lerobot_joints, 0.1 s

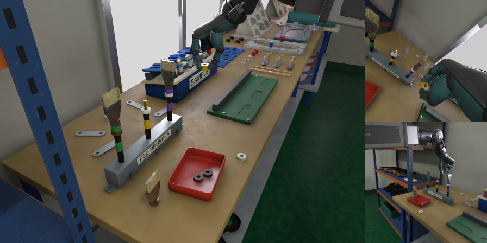R joints 12 94 33 8 -58 -13, 661 -87 238, 0 1 -100, 100 0 0, 15, tips 15 34 121, 23 63 123, 6 64 122, -8 28 65, -17 31 57. Torso joints 702. Camera 382 533 480, 42 -74 -53, -87 -49 0
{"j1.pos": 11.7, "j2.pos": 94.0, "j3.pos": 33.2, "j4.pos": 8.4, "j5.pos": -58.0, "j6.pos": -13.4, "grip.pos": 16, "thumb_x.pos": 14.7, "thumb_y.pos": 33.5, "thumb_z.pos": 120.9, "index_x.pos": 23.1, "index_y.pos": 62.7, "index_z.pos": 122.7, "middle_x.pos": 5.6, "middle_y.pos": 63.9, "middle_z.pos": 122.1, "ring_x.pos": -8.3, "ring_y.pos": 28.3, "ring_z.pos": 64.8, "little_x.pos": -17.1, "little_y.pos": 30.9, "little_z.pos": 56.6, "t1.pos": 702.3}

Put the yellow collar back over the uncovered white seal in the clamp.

{"j1.pos": 5.9, "j2.pos": 93.0, "j3.pos": 35.4, "j4.pos": 4.7, "j5.pos": -56.4, "j6.pos": -6.9, "grip.pos": 0, "thumb_x.pos": 16.2, "thumb_y.pos": 42.7, "thumb_z.pos": 117.5, "index_x.pos": 22.4, "index_y.pos": 58.0, "index_z.pos": 121.6, "middle_x.pos": 6.4, "middle_y.pos": 59.2, "middle_z.pos": 120.3, "ring_x.pos": -8.4, "ring_y.pos": 28.3, "ring_z.pos": 63.0, "little_x.pos": -16.6, "little_y.pos": 30.9, "little_z.pos": 57.5, "t1.pos": 702.3}
